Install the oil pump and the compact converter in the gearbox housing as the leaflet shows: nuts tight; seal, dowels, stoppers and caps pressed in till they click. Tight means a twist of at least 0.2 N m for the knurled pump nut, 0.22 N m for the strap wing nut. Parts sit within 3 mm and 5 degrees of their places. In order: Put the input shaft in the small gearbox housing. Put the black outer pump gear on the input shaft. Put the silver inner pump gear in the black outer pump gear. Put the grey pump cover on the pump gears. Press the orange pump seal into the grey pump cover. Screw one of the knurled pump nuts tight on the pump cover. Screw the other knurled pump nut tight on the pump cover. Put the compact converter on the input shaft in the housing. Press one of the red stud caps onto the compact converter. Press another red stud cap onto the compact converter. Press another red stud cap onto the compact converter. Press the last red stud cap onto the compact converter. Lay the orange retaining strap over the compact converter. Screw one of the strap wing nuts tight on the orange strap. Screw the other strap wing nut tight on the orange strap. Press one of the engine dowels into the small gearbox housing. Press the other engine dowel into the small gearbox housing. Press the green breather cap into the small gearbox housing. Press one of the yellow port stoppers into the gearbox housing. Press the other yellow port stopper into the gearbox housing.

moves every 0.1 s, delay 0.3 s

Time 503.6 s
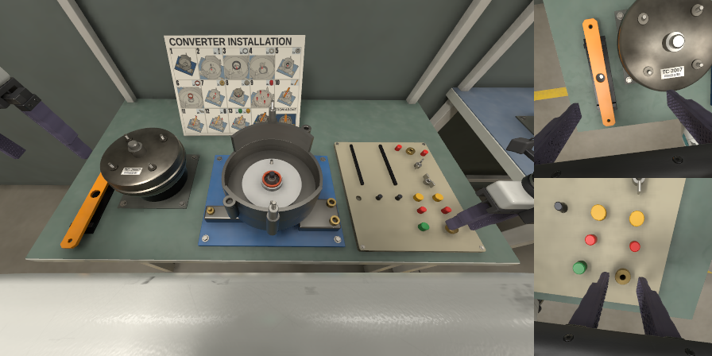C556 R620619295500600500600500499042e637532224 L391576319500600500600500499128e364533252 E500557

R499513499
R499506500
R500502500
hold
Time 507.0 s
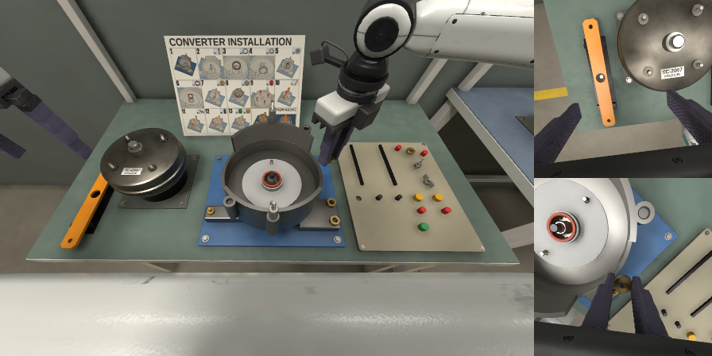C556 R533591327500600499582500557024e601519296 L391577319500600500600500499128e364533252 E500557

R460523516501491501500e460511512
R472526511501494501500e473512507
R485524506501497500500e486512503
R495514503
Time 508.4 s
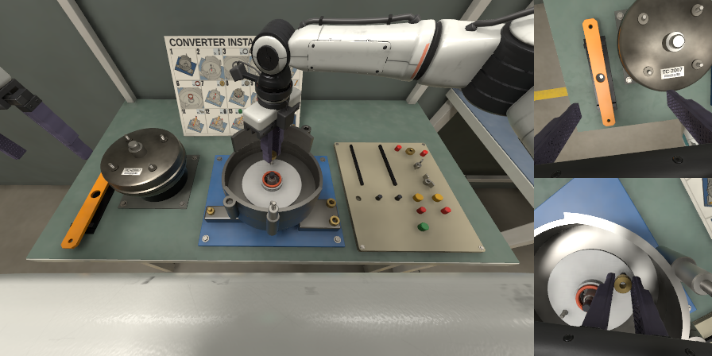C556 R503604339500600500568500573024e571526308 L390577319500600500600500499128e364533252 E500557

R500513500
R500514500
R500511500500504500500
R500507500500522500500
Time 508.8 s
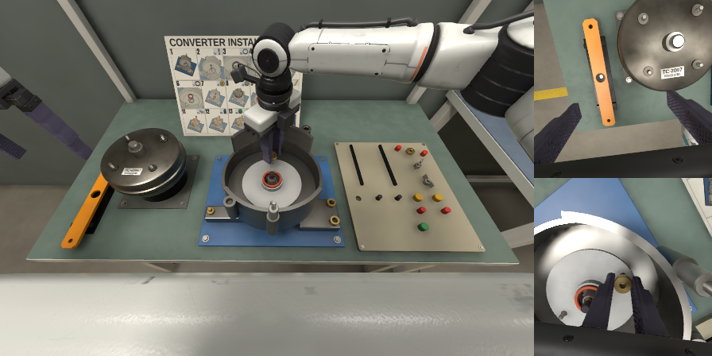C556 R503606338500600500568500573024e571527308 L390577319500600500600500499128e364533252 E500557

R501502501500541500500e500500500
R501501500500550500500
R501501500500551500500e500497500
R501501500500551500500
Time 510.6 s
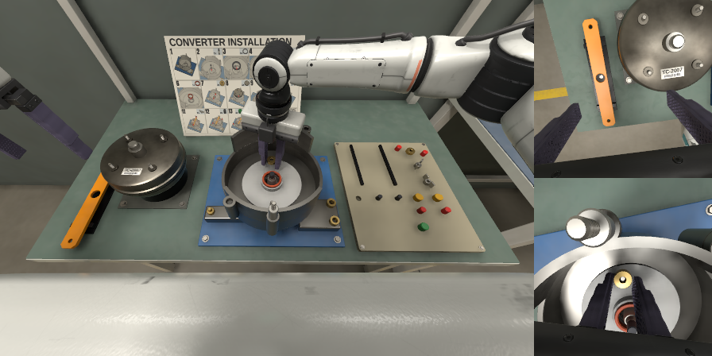C556 R502610336500600500594500466028e571529308 L391577319500600500600500499128e364533252 E500557

R490500488500497500500
R489500474
R495499477501498500500
R504499492500497500500
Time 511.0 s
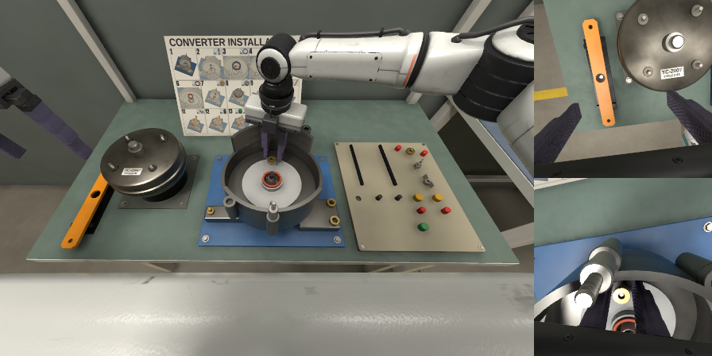C556 R504610342500600499595500469028e569529308 L391577319500600500600500499128e364533252 E500557

R511500513
R511501528500498500500
R505501523500498499500
R496501508500498499500
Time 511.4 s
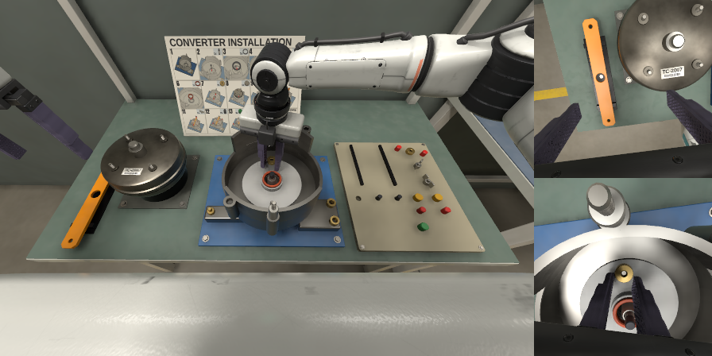C556 R502610335500600500596500473028e571529308 L391577319500600500600500499128e364533252 E500557

R490500487
R491499473501498500500e502495500
R497499477500497501500e507493499
R505499492500498500500e507497499
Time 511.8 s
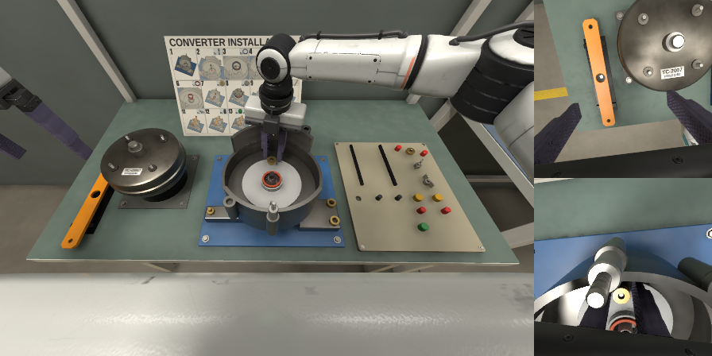C556 R503610342500600499597500476028e569530308 L390577319500600500600500499128e364533252 E500557

R509500513500498500500e505501499
R509500528500498500500
R504500523500498499500
R496501507500498499500
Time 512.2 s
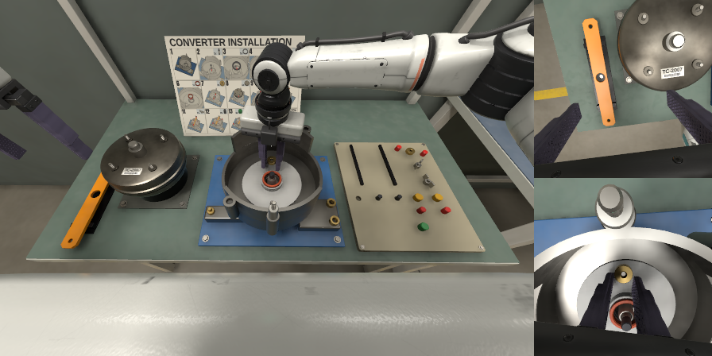C556 R503610335500600500598500479028e572528308 L391577319500600500600500499128e364533252 E500557

R491500487500498500500
R493500473500498500500
R498500477500498501500
R505500492500498500500
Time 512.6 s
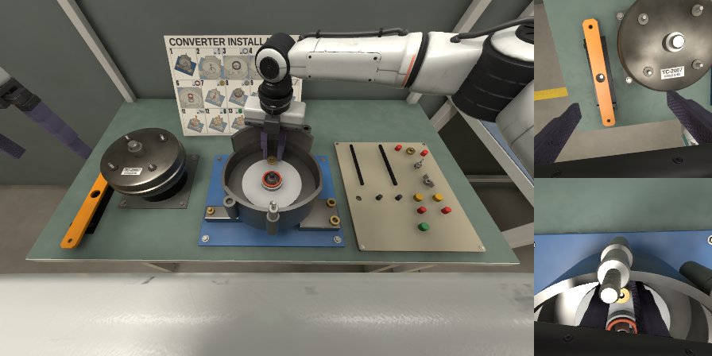C556 R503610342500600500598500482027e569529308 L390576319500600500600500499128e364533252 E500557

R509500514500498500500
R507500529500498500500
R502500523500498499500
R495500507500498499500e490499501
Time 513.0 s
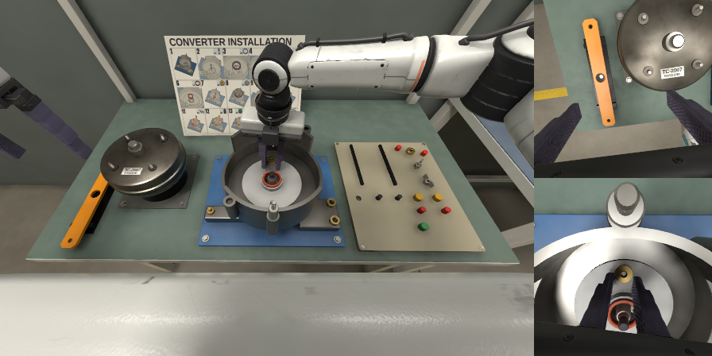C556 R503610335500600500599500485028e572529308 L391576319500600500600500499128e364533252 E500557

R492500486e498496500
R495500472500498500500e507495499
R500500477500497501500
R506500493500498501500
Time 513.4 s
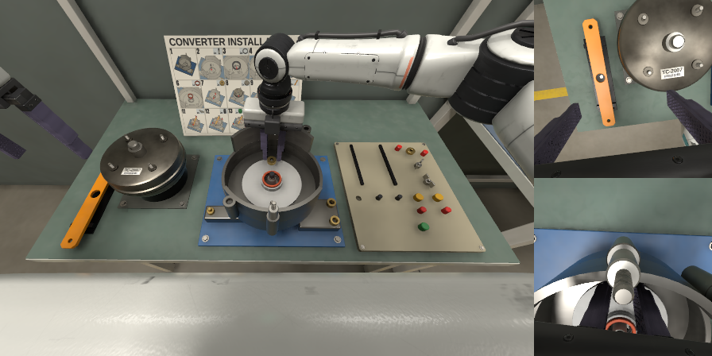C556 R503610342500600499599500489028e568530308 L390577319500600500600500499128e364533252 E500557

R508500515500498500500
R505500529
R500501523499499499500
R495501507500498499500
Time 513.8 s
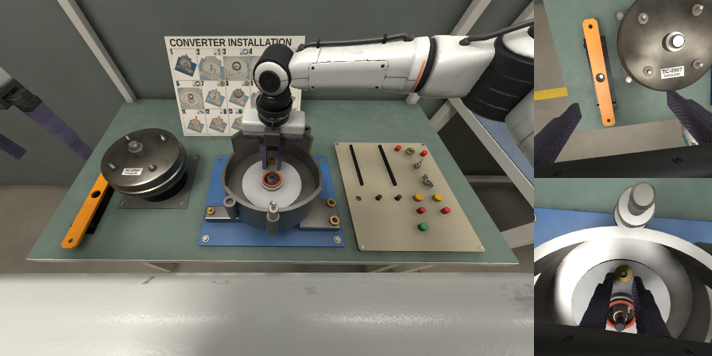C556 R503610335500600500600501492028e572529308 L391577319500600500600500499128e364533252 E500557

R493500485501498500500
R497499471500498500500e511494498
R502499477500498501500
R506499494500498501500
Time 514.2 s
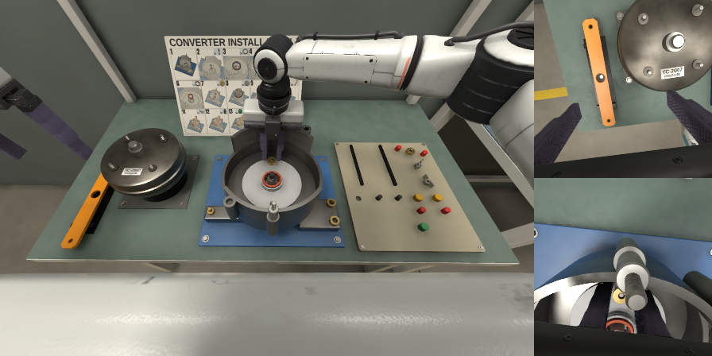C556 R502610342500600499600500495028e568530308 L390577319500600500600500499128e364533252 E500557

R506500515499498500500
R504500530500498499500
R499500523500498499500
R495501506
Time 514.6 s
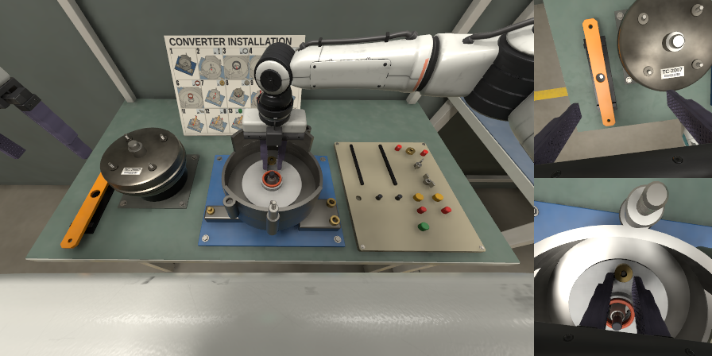C556 R503610335499600500600501499028e573528307 L391576319500600500600500499128e364533252 E500557

R494500485501498500500
R499500472501498500500
R503500478500498500500
R507500494500498500500e507496499
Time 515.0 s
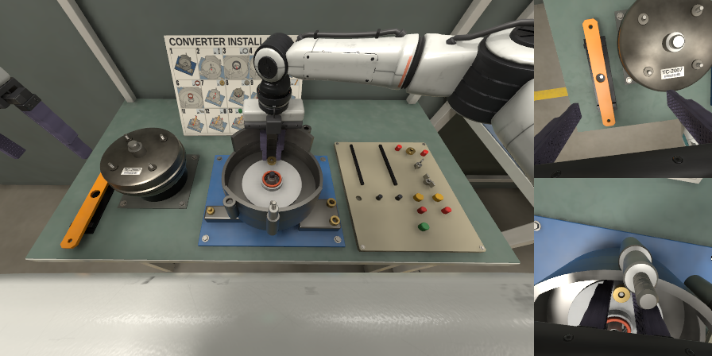C556 R502610342500600499600500502028e568530308 L390576319500600500600500499128e364533252 E500557

R506500515500498500500e497498501
R502500529500498500500e489502502
R497500523500498499500
R494500507500498499500
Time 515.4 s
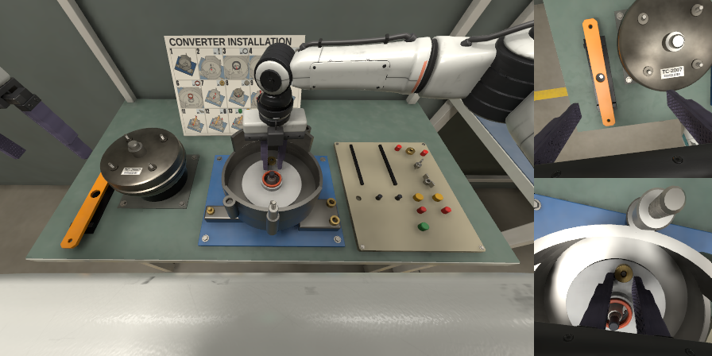C556 R504610335500600500600500505028e573529307 L391576319500600500600500499128e364533252 E500557

R496500485
R501500471501498500500
R504500477
R507500494499498500500
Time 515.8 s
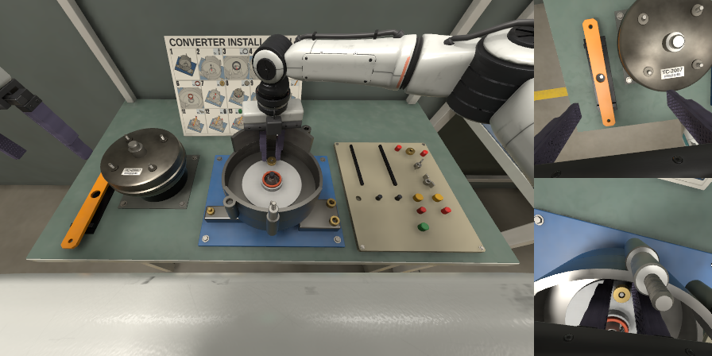C556 R502610342500600499600500509028e568530308 L390577319500600500600500499128e364533252 E500557

R505500516499498500500
R500500530500498500500
R496500523500498499500
R494500506500498499500e488496501
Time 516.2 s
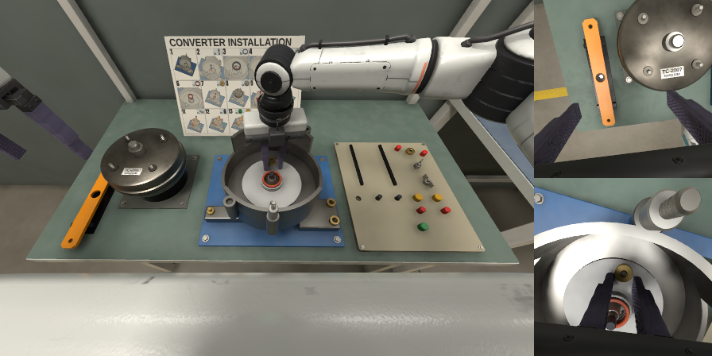C556 R504610335500600500599500512028e573529308 L390577319500600500600500499128e364533252 E500557

R496500485501498500500e502495500
R503500472501498500500e515495498
R506500477500498501500e515497498
R508500495499498501500
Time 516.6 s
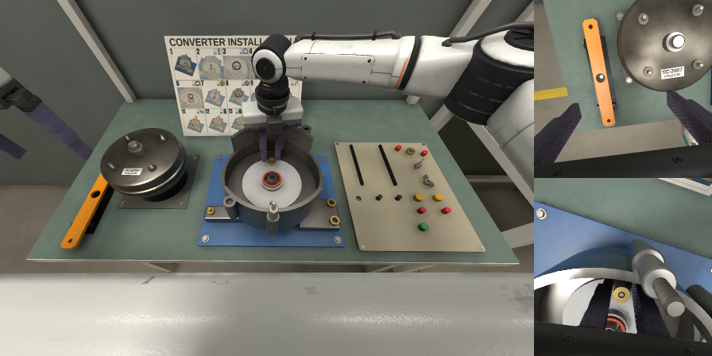C556 R502610342500600499599500515028e567530308 L390577319500600500600500499128e364533252 E500557

R503500516499498500500
R498500530500498500500
R495500522500499499500
R493500505500499499500
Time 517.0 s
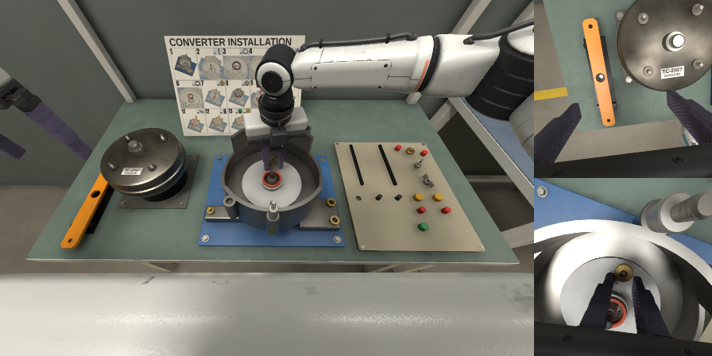C556 R504610335500600500598500519028e573528307 L390577319500600500600500499128e364533252 E500557

R498500485500498500500
R504500472500497500500
R508500478500498501500
R508500494499498501500
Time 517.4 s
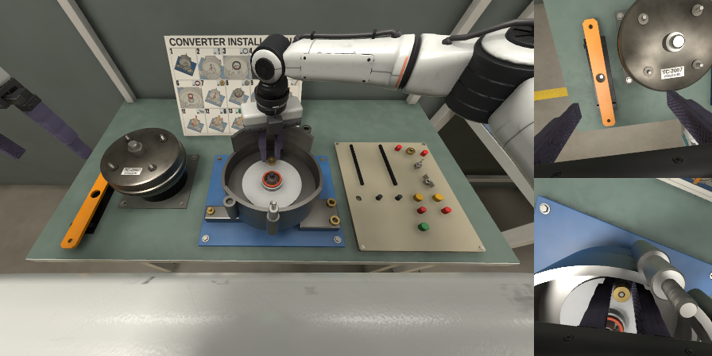C556 R502610342500600499598500521028e567530308 L390576319500600500600500499128e364533252 E500557

R502501515499498500500
R496501529499498500500e482502503
R493500523e483498502
R492499509500499500500e489499501
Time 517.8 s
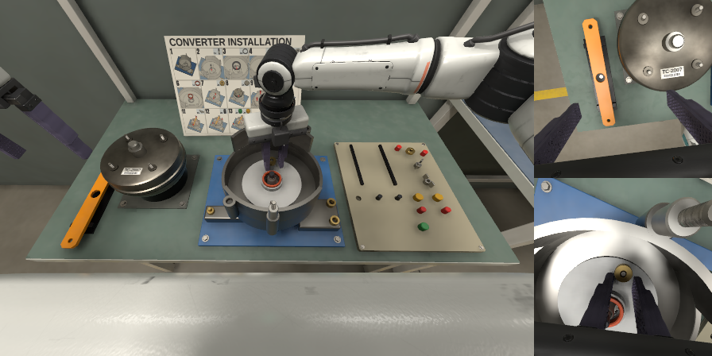C556 R504610335500600500597500525028e573529307 L391576319500600500600500499128e364533252 E500557

R494500500
hold
hold
R503500484500499500500
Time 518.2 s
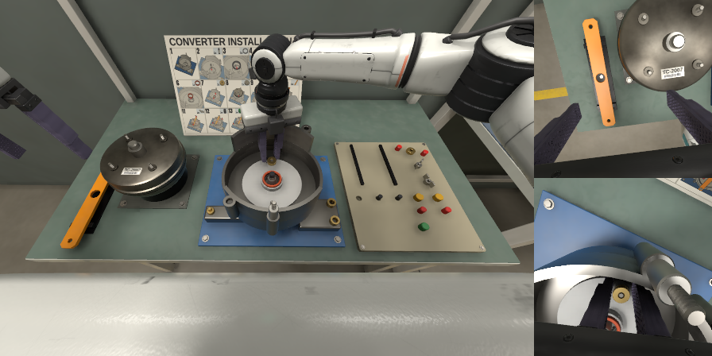C556 R501610342500600499596501528027e567529308 L390577319500600500600500499128e364533252 E500557

R507500471500498500500
R506500479499497501500
R502500497
R499501507499498500500
